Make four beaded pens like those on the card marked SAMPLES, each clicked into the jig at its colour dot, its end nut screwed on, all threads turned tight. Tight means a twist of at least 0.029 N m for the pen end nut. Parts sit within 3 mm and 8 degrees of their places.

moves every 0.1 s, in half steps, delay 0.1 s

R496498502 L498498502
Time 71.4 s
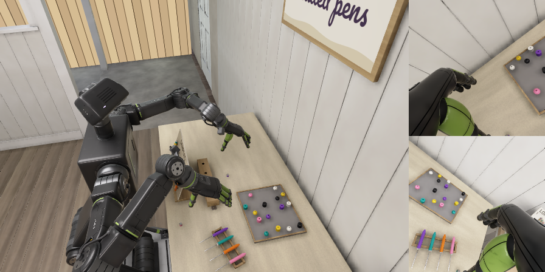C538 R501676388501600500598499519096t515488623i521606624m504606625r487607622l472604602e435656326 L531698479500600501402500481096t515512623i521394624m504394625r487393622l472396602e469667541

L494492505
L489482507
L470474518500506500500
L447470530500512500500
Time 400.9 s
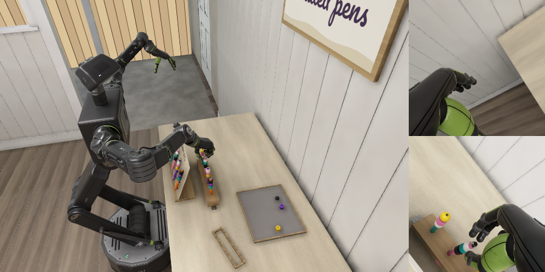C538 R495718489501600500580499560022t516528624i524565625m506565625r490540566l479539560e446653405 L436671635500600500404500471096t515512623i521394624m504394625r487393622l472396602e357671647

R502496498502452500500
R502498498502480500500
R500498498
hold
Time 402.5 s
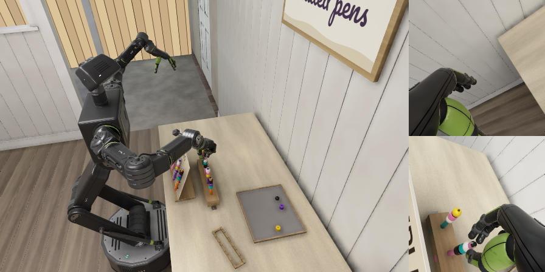C538 R496718489501600501556499583014t515532624i524561625m506561625r490540566l479539560e445657403 L436671635500600500404500471096t515512623i521394624m504394625r487393622l472396602e357671647

R496500500498574500500t500503500i500495500m500496500e515508510
R498498500500582500500t500503500i500495500m500496500
R500498500502590500500t500503500i500495500m500496500
R500498500502598500500t500499500i499499500m501500500
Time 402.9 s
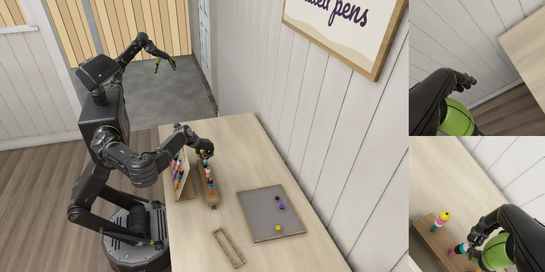C538 R495718489500600500589500546007t515535624i524556626m506557625r490540566l479539560e448657406 L436671635500600500404500471096t515512623i521394624m504394625r487393622l472396602e357671647

R498498500500604500500t501504499i499498499m500499499r500500499l500500499
R498500502498608500500t501509497i499497498m500497498r500500497l501500497
R498500502498610500500
R498498500500610500500i499496499m500495498r500500497l501501497e547488597
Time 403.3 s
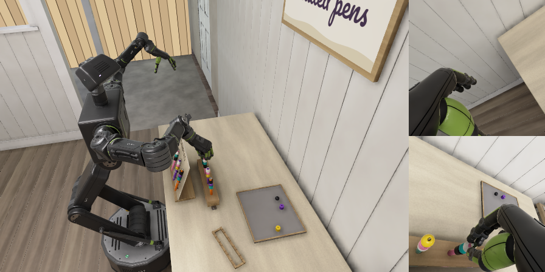C538 R496718489501600501596500472005t515535624i524554625m506557625r490540565l479539559e459653421 L436671635500600500404500471096t515512623i521394624m504394625r487393622l472396602e357671647

R498498498500610502500r500500497l501501497e535482593
R498500498498608502500t501507498e521464592
R498498498498610502500r500500497l500500498e512464587
R500498498500610502500r500500497l500500498
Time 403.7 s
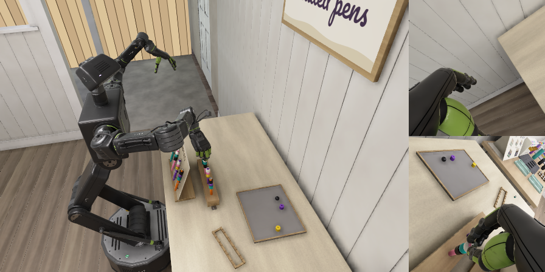C538 R496719489501600501546501411004t515536624i524554626m506556625r491540561l480540555e467648441 L436672636500600500404500471096t515512623i521394624m504394625r487393622l472396602e357671647

R500498498500610500500e513512543
R500498496500608500500r499501497l500501498
R500498496502606500500
R498498496502606500500
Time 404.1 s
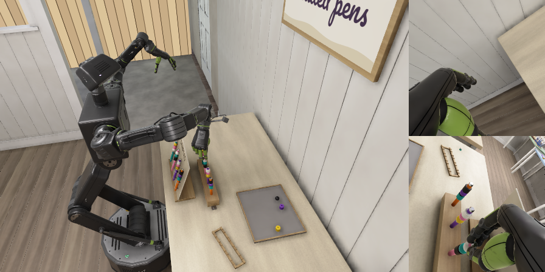C538 R496719489501600501466501406004t515536624i524554626m506556625r491540558l479540553e469649451 L436671636500600500404500471096t515512623i521394624m504394625r487393622l472396602e357671647

R498498496500606500500
R500498496500606500500r500502499l500501499e500512478
R500498496502608500500
R500498496502608500500
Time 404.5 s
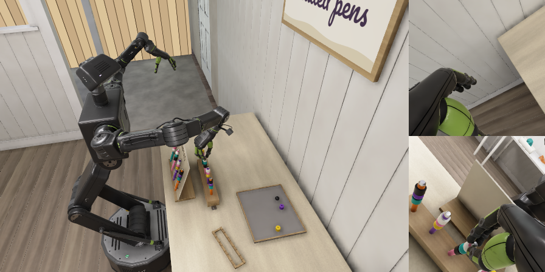C538 R496719489501600500409501459004t515536624i524554626m506556625r490541557l479541552e470654449 L436671635500600500404500471096t515512623i521394624m504394625r487393622l472396602e357671647

R499498494502608500500
R497498494502606500500
R498498496502606500500
R498498496502608500500
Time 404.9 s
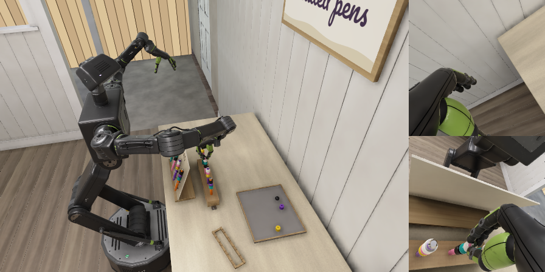C538 R496719489501600500407501538004t515536624i524554626m506556625r490543556l478542551e467655435 L436671635500600500404500471096t515512623i521394624m504394625r487393622l472396602e357671647

R498498496500608500500
R496498496500608498500
R496498496502606498500e441500422
R496498498502600498500
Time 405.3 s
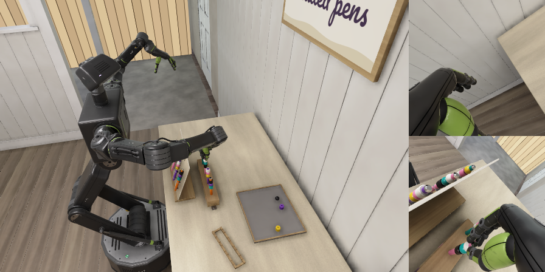C538 R496718489500600499464501593004t515536624i524554626m506556625r490543556l478542551e457652417 L436671635500600500404500471096t515512623i521394624m504394625r487393622l472396602e357671647

R496498498502592498500
R496498500502582498500e464464480
R496498500502568498500
R496496500500538500500
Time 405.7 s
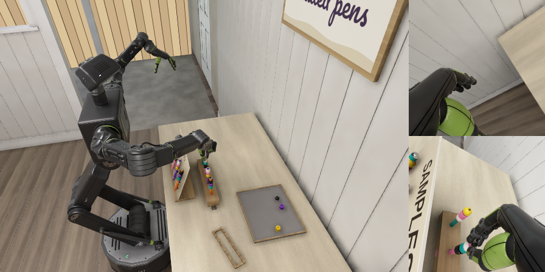C538 R496719488501600500532500595004t515536624i524553626m506556625r490543556l478542551e447648408 L436671635500600500404500471096t515512623i521394624m504394625r487393622l472396602e357671647

R498496500500512500500
hold
hold
hold
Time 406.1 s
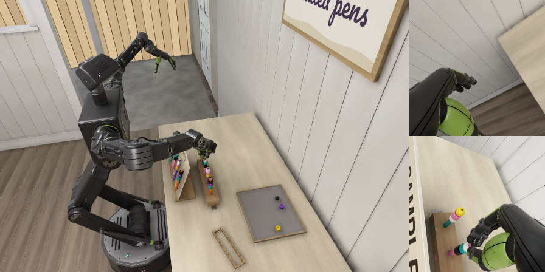C538 R496718489501600501548499588004t515536624i524554626m506556625r490543556l478542551e445643409 L436671635500600500404500471096t515512623i521394624m504394625r487393622l472396602e357671647

hold
hold
R498496498
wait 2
R498494498t501505499i500498499m500496499
R498492498500494500500t500501500i500499500m500499500
R500494498500470500500t500499500i500501500m500501500e508546485
R500496498500442500500t500497500i500503500m500504500
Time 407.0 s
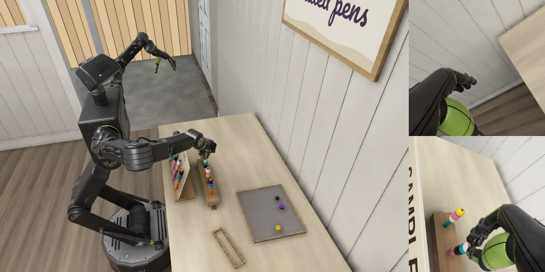C538 R496718489501600500546499589005t515535624i524554626m507557626r490543556l478542551e445644409 L436671635500600500404500471096t515512623i521394624m504394625r487393622l472396602e357671647

R500500496500420500500t500495500i500507500m500506500e533564504
R500498498500408500500t500492500i500513500m500508500r500498503l500499501
R500500498500398500500t500496500i499509500r500498507l501498505
R500500500500394500500i500504500m500503500r500500505l500498504
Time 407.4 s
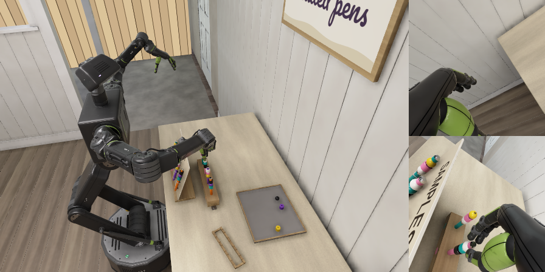C538 R496717488501600500494500600016t515531624i524561626m507562626r490542556l478541551e452656410 L436671635500600500404500471096t515512623i521394624m504394625r487393622l472396602e357671647

R500500502500392500500r500500503
R498498502500392500500r500500502l500499505
R498498500498390500500r500500502
R498500498498392500500r500500502
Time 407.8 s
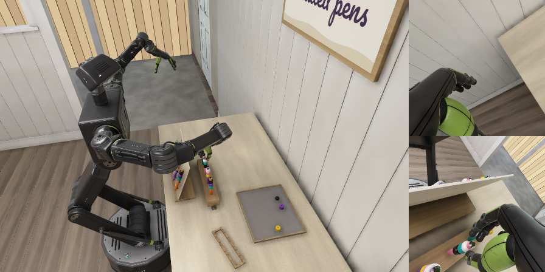C538 R496718489501600501424500565021t515529624i524565626m507565626r490541562l478539556e464661425 L436671635500600500404500471096t515512623i521394624m504394625r487393622l472396602e357671647

R498500498498392498500r500500502e532494585
R498500498498392498500e521482578
R500498498498392498500e512466573
R500498498498390498500r500499501e503452566
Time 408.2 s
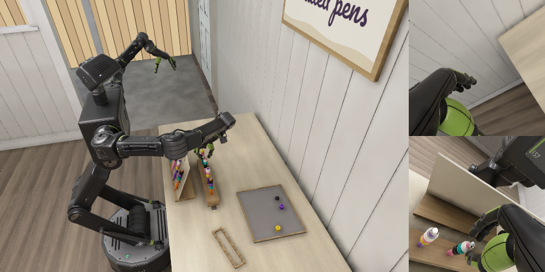C538 R496718489500600502400501490021t515529624i524565626m507565626r490541565l478539559e470660442 L436671636500600500404500471096t515512623i521394624m504394625r487393622l472396602e357671647

R500498496498390496500e497454547
R498498496498392498500
R498498496498394498500
R498498498500392498500
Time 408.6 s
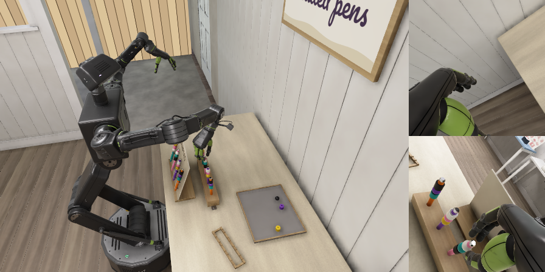C538 R496718490501600501439501421021t515529624i524565626m507565626r490540566l478539560e470652452 L436672636500600500404500471096t515512623i521394624m504394625r487393622l472396602e357671647

R498498498500392500500
R498498498500392500500
R498498496500392500500
R498498496500394500500
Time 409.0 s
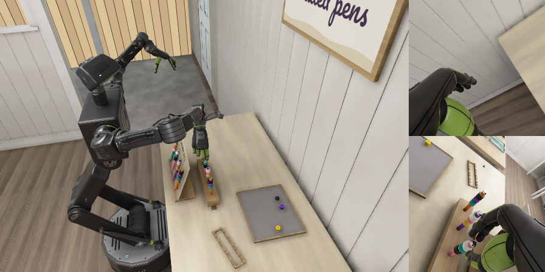C538 R496718490501600501516501401021t515529624i524565626m507565626r490540566l478539560e468647447 L436671635500600500404500471096t515512623i521394624m504394625r487393622l472396602e357671647

R498498496500394500500
R498498496500394500500e467494423
R498498496500392498500
R498498496500392500500
